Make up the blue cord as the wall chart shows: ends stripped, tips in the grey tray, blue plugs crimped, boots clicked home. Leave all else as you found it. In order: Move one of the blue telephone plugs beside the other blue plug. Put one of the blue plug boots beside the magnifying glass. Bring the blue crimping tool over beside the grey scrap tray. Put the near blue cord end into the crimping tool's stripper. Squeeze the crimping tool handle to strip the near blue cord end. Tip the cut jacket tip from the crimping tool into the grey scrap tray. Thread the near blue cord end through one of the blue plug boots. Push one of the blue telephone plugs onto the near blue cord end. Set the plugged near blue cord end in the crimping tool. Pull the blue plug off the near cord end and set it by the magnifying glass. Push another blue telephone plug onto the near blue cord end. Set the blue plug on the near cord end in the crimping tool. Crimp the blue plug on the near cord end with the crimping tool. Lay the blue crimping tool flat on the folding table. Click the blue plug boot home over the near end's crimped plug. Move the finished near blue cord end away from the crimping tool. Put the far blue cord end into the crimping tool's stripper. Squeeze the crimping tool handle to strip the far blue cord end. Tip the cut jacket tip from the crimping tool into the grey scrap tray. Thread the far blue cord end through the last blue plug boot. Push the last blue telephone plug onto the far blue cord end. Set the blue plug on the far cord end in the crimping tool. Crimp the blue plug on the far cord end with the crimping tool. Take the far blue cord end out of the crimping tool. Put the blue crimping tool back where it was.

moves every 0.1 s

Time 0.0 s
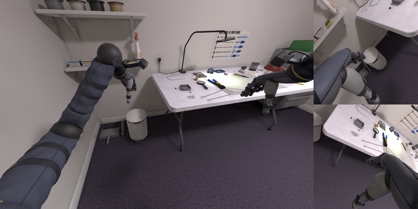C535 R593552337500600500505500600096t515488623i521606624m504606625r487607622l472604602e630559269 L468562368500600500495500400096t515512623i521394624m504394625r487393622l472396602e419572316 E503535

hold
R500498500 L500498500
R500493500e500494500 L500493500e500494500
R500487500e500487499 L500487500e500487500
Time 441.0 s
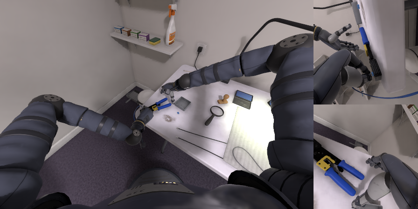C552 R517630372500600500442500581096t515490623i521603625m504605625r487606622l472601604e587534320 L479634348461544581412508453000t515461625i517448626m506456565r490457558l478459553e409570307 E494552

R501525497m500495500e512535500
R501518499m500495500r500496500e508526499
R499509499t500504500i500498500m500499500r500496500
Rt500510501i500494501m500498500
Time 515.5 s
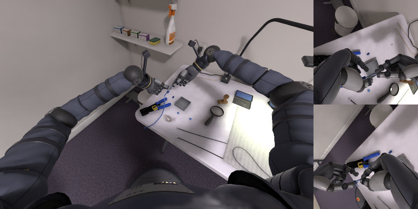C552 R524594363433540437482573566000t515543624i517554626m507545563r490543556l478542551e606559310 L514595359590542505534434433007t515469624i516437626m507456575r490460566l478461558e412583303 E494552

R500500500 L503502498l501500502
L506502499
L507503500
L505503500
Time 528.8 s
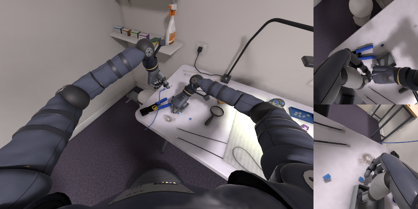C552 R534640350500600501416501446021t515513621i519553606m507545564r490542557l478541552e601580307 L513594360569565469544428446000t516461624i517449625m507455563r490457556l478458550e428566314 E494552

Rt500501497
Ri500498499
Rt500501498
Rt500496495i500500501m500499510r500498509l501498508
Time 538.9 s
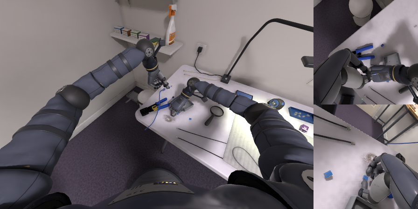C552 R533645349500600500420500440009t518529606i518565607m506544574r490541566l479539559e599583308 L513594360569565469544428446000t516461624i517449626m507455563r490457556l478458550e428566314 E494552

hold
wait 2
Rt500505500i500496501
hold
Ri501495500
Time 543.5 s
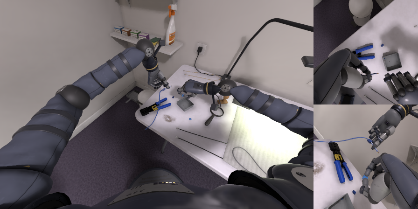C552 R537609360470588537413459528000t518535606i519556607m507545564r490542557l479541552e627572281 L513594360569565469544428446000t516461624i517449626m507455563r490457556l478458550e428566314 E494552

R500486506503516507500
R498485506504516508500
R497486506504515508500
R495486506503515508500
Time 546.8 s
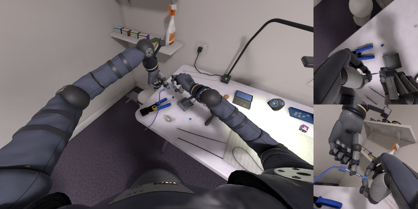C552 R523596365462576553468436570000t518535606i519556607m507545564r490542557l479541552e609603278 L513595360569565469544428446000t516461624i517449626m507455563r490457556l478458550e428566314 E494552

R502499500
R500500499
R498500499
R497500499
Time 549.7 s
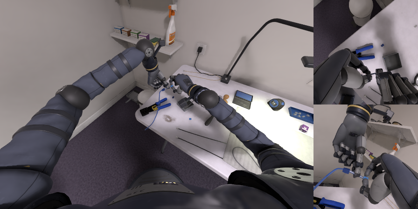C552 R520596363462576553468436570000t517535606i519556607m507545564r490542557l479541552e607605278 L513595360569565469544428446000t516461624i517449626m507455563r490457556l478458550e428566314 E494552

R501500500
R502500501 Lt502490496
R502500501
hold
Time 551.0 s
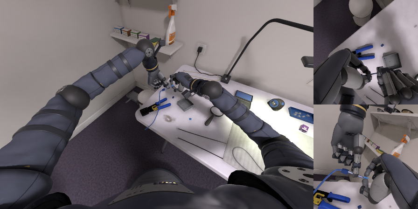C552 R521596364460584536464450579000t518535606i519556607m507545564r490542557l479541552e610598284 L513595360569565469544428446000t516461624i517449626m507455563r490457556l478458550e428566314 E494552

hold
R500500499
hold
hold
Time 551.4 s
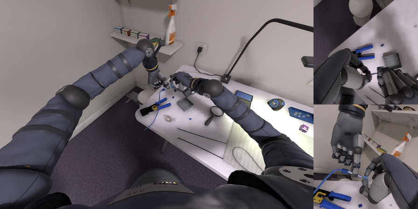C552 R521596363460585535464451579000t518535606i519556607m507545564r490542557l479541552e610598285 L513595360569565469544428446000t516461624i517449626m507455563r490457556l478458550e428566314 E494552

R499500500
R498500499
R498500499
R498500499
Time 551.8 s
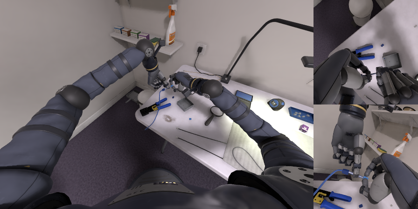C552 R520596363460585535464451579000t518535606i519556607m507545564r490542557l479541552e610598285 L513595360569565469544428446000t516461624i517449626m507455563r490457556l478458550e428566314 E494552

hold
R499499499
hold
R499500499
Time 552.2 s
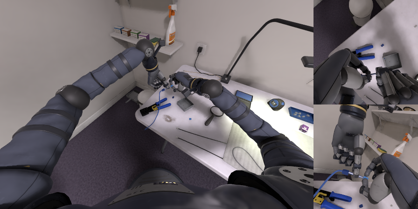C552 R520595363460585535464451579000t518535606i519556607m507545564r490542557l479541552e609598285 L513595360569565469544428446000t515461624i517449626m507455563r490457556l478458550e428566314 E494552

hold
hold
R499500500
hold
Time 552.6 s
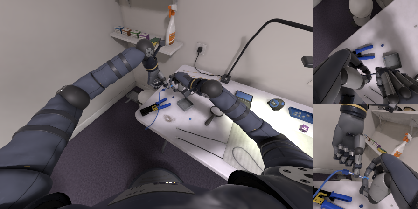C552 R520596363460585535464451579000t518535606i519556607m507545564r490542557l479541552e609598285 L513595360569565469544428446000t515461624i517449626m507455563r490457556l478458550e428566314 E494552

hold
hold
hold
R500500500
R501500500
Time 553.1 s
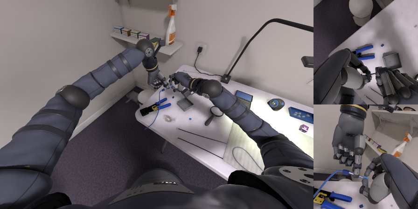C552 R520596363460585535464451579000t518535606i519556607m507545564r490542557l479541552e609598285 L513595360569565469544428446000t515461624i517449626m507455563r490457556l478458550e428566314 E494552

R501500500501497498500
R501499500502493495500
R500499501503492494500
R500499501503492495500
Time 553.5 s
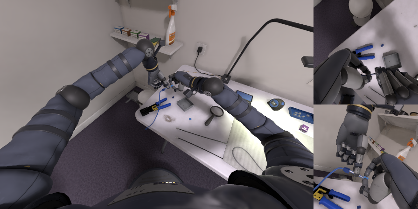C552 R520596363463586534454451574000t518535606i519556607m507545564r490542557l479541552e611595286 L513595360569565469544428446000t516461624i517449626m507455563r490457556l478458550e428566314 E494552

R500500500502495497500
hold
hold
hold
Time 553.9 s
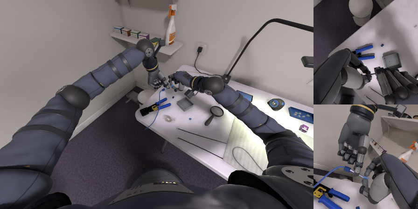C552 R520596363463587534451451572000t518535606i519556607m507545564r490542557l479541552e612593287 L513595360569565469544428446000t516461624i517449626m507455563r490457556l478458550e428566314 E494552

R500499500
hold
R499499500
hold
R499501501
hold
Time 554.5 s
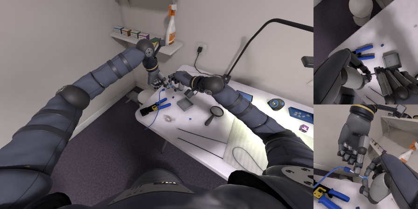C552 R520595363463587534451451572000t518535606i519556607m507545564r490542557l479541552e612593287 L513595360569565469544428446000t516461624i517449626m507455563r490457556l478458550e428566314 E494552

hold
hold
R500499500
R500499499
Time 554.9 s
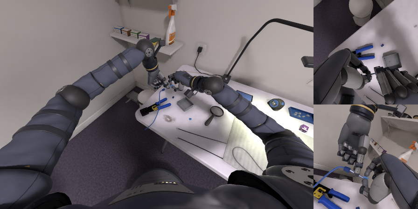C552 R520595364463587534451451572000t518535606i519556607m507545564r490542557l479541552e612593287 L513595360569565469544428446000t516461624i517449626m507455563r490457556l478458550e428566314 E494552

R500499499
R500499499
R500499499
hold
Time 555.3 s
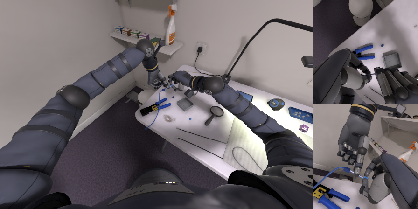C552 R520595363463587534451451572000t518535606i519556607m507545564r490542557l479541552e612593287 L513595360569565469544428446000t516461624i517449626m507455563r490457556l478458550e428566314 E494552

hold
R500501500
R500502500
R499502501
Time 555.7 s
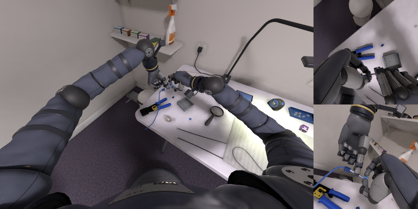C552 R520595363463587534451451572000t518535606i519556607m507545564r490542557l479541552e612593287 L513595360569565469544428446000t516461624i517449626m507455563r490457556l478458550e428566314 E494552

R499500500
hold
hold
hold
hold
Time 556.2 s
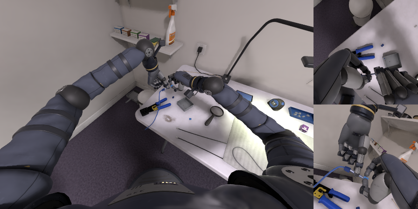C552 R520595363463587534451451572000t518535606i519556607m507545564r490542557l479541552e612593287 L513595360569565469544428446000t516461624i517449626m507455563r490457556l478458550e428566314 E494552

R500499500
R501499501
R502500500505500502500
R502500499510500505500
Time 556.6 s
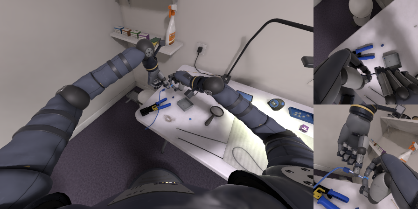C552 R520595364462585536451448570000t518535606i519556607m507545564r490542557l479541552e613594286 L513595360569565469543428446000t516461624i517449626m507455563r490457556l478458550e428566314 E494552

R501501498512499506500
R501501498512499506500
hold
R499500500502500501500
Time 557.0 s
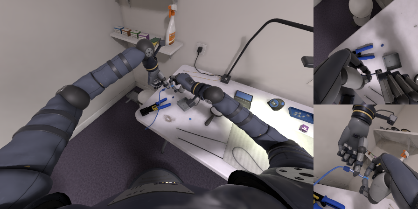C552 R520595363456576547455435561000t518535606i519556607m507545564r490542557l479541552e614598279 L513595360569565469544428446000t516461624i517449626m507455563r490457556l478458550e428566314 E494552

R499500501501500500500 Lt503491497i501510496
R500500500
hold
hold
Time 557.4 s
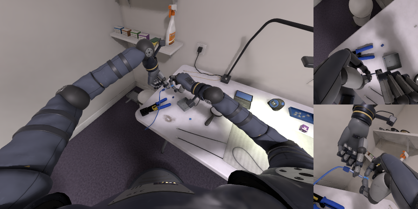C552 R520595364455575548455434561000t518535606i519556607m507545564r490542557l479541552e614598279 L513595360569565469544428446000t516461624i517449625m507455563r490457556l478458550e428566314 E494552

hold
R500500501493503499500
R500499501487505498500
R498498500491503498500
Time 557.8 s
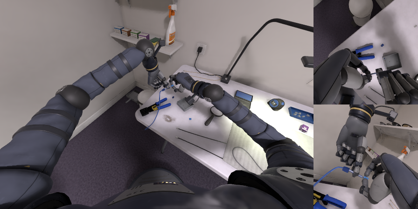C552 R520595364458580543457441568000t518535606i519556607m507545564r490542557l479541552e612598282 L513595360569565469544428446000t516461624i517449625m507455563r490457556l478458550e428566314 E494552

R498499499
R499500498
hold
hold
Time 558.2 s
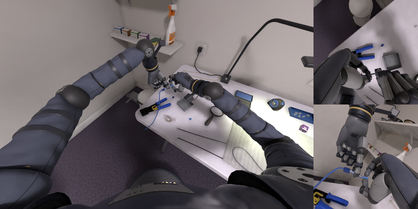C552 R520595363459582541457443570000t518535606i519556607m507545564r490542557l479541552e612598283 L513595360569565469544428446000t516461624i517449625m507455563r490457556l478458550e428566314 E494552

R499500500
hold
R499500500
hold
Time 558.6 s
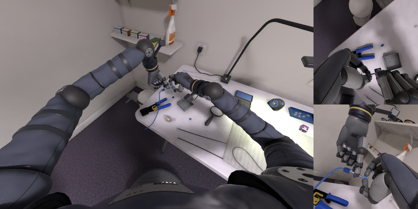C552 R520595363459582541456443570000t518535606i519556607m507545564r490542557l479541552e611598283 L513595360569565469544428446000t516461624i517449625m507455563r490457556l478458550e428566314 E494552

hold
R499500499
hold
hold
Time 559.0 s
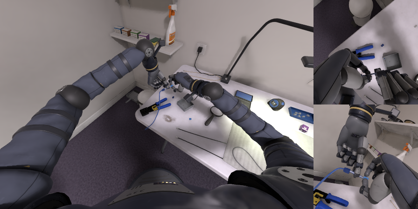C552 R520595363459582541456443570000t518535606i519556607m507545564r490542557l479541552e611598283 L513595360569565469544428446000t516461624i517449625m507455563r490457556l478458550e428566314 E494552

hold
R500500500500500498500 L500500500501501499500
R500500500501500496500 L500501500502501496500
R499499500503500493500 L499503500503500493500
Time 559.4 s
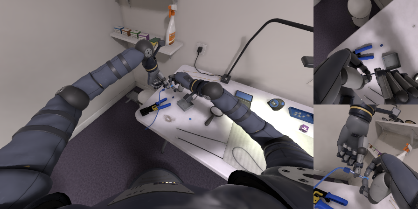C552 R520595363462583541455444570000t518535606i519556607m507545564r490542557l479541552e611597283 L513595360571564469541427445000t516461624i517449625m507455563r490457556l478458550e427567313 E494552

R498499499505500491500 L499504499504500491500
R498500499506500489500 L499504499506500489500
R499500499506500488500 L499504499506500488500t502491497
R498500499506500489500 L500504500505499488500
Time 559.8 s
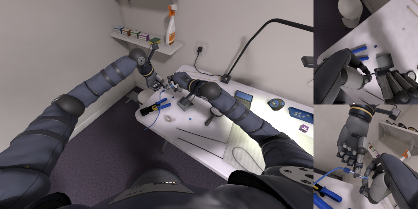C552 R520595363475584548446447565000t518535606i519556607m507545564r490542557l479541552e610597286 L513596360580554474530426439000t516461624i517449625m507455563r490457556l478458550e420575310 E494552

R498500499505500490500 L500504500505499490500
R499500499503500494500 L500503500503500494500
hold
hold
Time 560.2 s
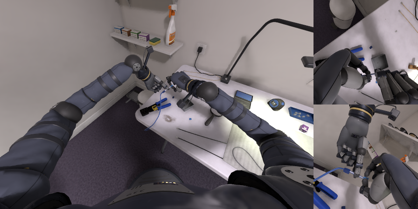C552 R520595363482583552441448563000t518535606i519556607m507545564r490542557l479541552e609597288 L513597360585547476523427436000t515461624i517449625m507455563r490457556l478458550e417579307 E494552

L501500500500500500500
hold
hold
hold
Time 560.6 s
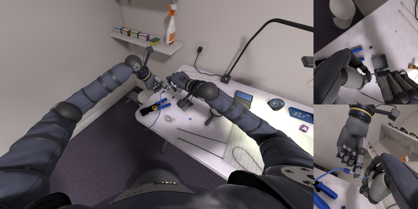C552 R520595363482583552441448563000t518535606i519556607m507545564r490542557l479541552e609597288 L513597360585547476523427436000t515461624i517449625m507455563r490457556l478458550e417579307 E494552

hold
hold
hold
hold
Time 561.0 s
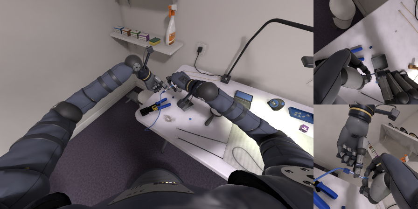C552 R520595363482583552442448563000t518535606i519556607m507545564r490542557l479541552e609597288 L513597360585547476523427436000t515461624i517449625m507455563r490457556l478458550e417579307 E494552

hold
hold
hold
hold
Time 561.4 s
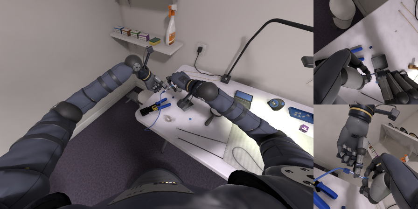C552 R520595363482583552442448563000t518535606i519556607m507545564r490542557l479541552e609597288 L513597360585547476523427436000t515461624i517449625m507455563r490457556l478458550e417579307 E494552

Rt501503499i500498500
Rt500501500i500499500
Rt500499500i500501500
Rt500497500i500503499
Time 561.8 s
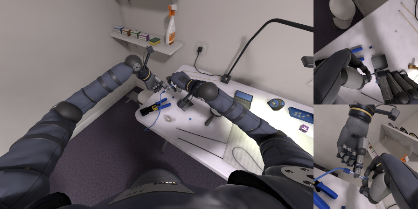C552 R520595363482583552442448563000t518535607i519556608m507545564r490542557l479541552e609597288 L513597360585547476523427436000t515461624i517449625m507455563r490457556l478458550e417579307 E494552

Rt500495500i500504500
Rt500498500i499505500m500499504r500500502l500499502
Rm500500506l500500503
Rm500500506r500498506l500499503
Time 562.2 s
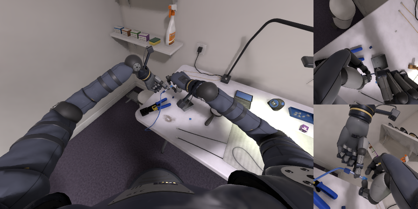C552 R520595363482583552442448563005t518532607i518561607m507544568r490542559l478541554e609597288 L513597360585547476523427436000t516461624i517449625m507455563r490457556l478458550e417579307 E494552

Rm500500505r500499505l500500503
Rm500499504r500501503
Rr500500502l500500502
hold
hold
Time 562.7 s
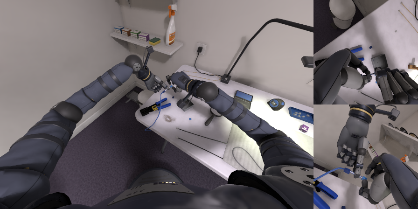C552 R520595363482583552442448563005t518532606i518562607m507543573r490541565l478540558e609597288 L513597360585547476523427436000t516461624i517449625m507455563r490457556l478458550e417579307 E494552

R504497500m500500501r500500501l501500501
R507493501r500500501
R510490501l500499501
R511490501l500499501 Lt501491497
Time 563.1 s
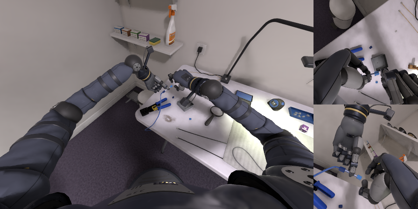C552 R523592363482583552442448563005t518532606i518562607m507543574r490540566l478540559e611594287 L513597360585547476523427436000t516461624i517449625m507455563r490457556l478458550e417579307 E494552

R508493501
hold
hold
hold
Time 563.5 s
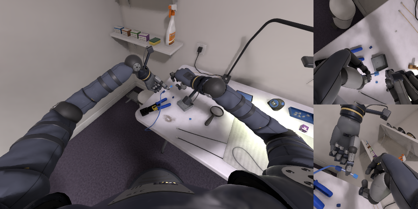C552 R524591364482583552441448563005t518532606i518562607m507543574r490540566l478539560e613593287 L513597360585547476523427436000t515461624i517449625m507455563r490457556l478458550e417579307 E494552

hold
hold
hold
hold
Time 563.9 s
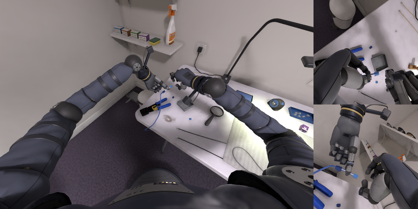C552 R524591364482583552442448563005t518532606i518562607m507543574r490540566l478539560e613593287 L513597360585547476523427436000t515461624i517449625m507455563r490457556l478458550e417579307 E494552

hold
hold
hold
hold
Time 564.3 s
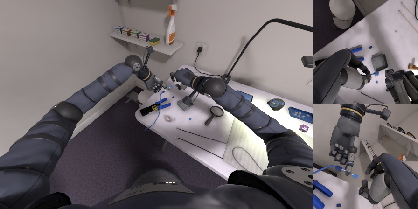C552 R524591364482583552442448563005t518532606i518562607m507543574r490540566l478539560e613593287 L513597360585547476523427436000t515461624i517449625m507455563r490457556l478458550e417579307 E494552

hold
hold
R503499503500498499500 L495498498505504505500
R505497507500497498500 L490497497509509510500
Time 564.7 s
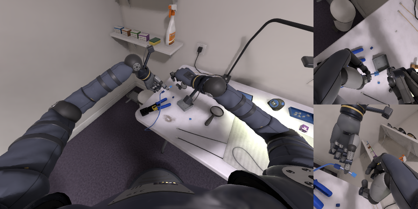C552 R525591365482584552440449562005t518532606i518562607m507543574r490540566l478539560e613592287 L512597360581552475524431432000t515461624i517449625m507455563r490457556l478458550e417579307 E494552

R504497508500497497500 L489496496511511512500
R501499508500496498500 L489497496511511511500
R499500509500496498500 L488498496511510511500
R496500509500496498500 L489498496511510512500
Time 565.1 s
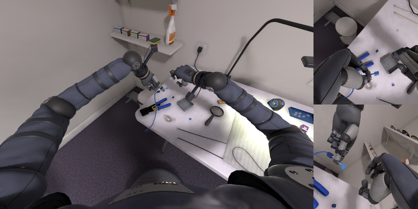C552 R525590368483584551435451558005t518532606i518562607m507543574r490540566l478539560e614589289 L506596358567570474522448418000t515461624i517449625m507455563r490457556l478458550e414573308 E494552

R494501508500497498500 L490498496510511512500
R494503507499497498500 L489499496510511512500
R493503506499497498500 L489500495511510512500
R493503505500497498500e496497507 L490501495511510511500
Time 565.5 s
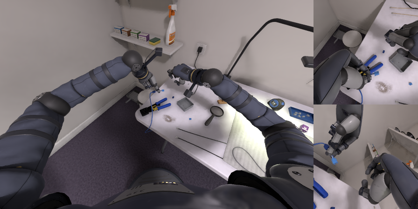C552 R522592371483585549431454555005t518532606i518562607m507543574r490540566l478539560e611588293 L501597356549584477516465408000t515461624i517449625m507455563r490457556l478458550e412569308 E494552

R493503504500497499500e497497506 L490501495510511511500
R493503505500497499500 L490502495510511512500
R492503505500497498500 L490503495511510512500e493490499
R492503504500497498500 L490504495511510511500e492491498
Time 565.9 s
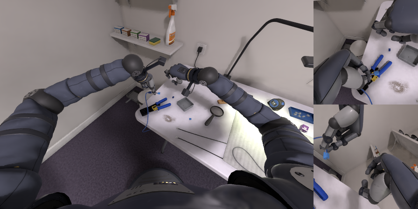C552 R519593373483586548427456552005t518532606i518562607m507543574r490540566l478539560e609587296 L496598354530594485505483402000t515461624i517449625m507455563r490457556l478458550e409565308 E494552

R493503504500497498500 L490504495510511511500
R493504504500497498500 L491505495510511511500
R491505505500496498500 L492506495511510511500
R488506506500495498500 L492507495511510512500
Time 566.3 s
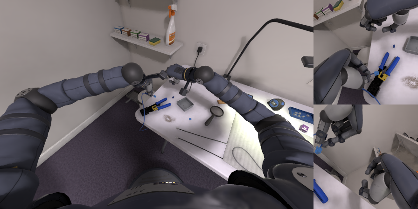C552 R516595376483586547423458548005t518532606i518562607m507543574r490540566l478539560e606587299 L491601353512599498491499400000t515461624i517449625m507455563r490457556l478458550e406563307 E494552

R485509507500494497500 L491507495511511512500
R483511507499493496500 L492508495510511511500
R482511508499493495500 L492509495510510511500
R482513507500493495500 L492509495511510512500
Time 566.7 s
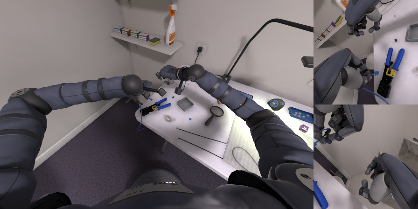C552 R508600379484588545416464540005t518532606i518562607m507543574r490540566l478539560e600587304 L487605351495599513474511404000t515461624i517449625m507455563r490457556l478458550e403562305 E494552

R483514506500492496500 L493510495511510512500
R483514506500492496500 L494511495511510511500e496498498
R483514506500493496500 L494511495510511511500
R483515505499493496500 L494511496510511511500
